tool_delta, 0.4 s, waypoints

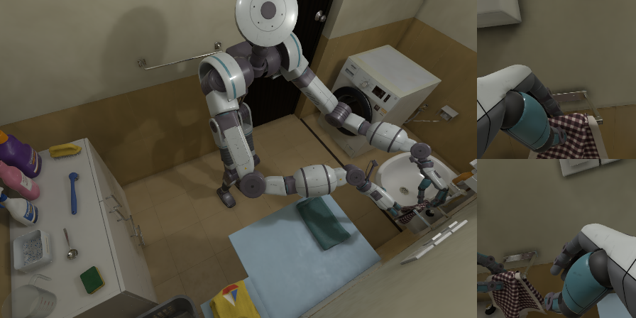R 776 998 479, 76 64 9, 27 -18 -95, 32, tips 21 32 153, 30 84 155, 6 85 155. L 973 1029 503, -17 81 -57, -61 37 70, 14, tips 21 -41 154, 30 -74 156, 6 -75 155. Base. Camera 2055, 5 82 57, 100 -6 0

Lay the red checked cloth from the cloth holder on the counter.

R500500499500500500501t500500500i500500500m500500499 L502498494500500500486t502484496i500513496m500506497 B500500500
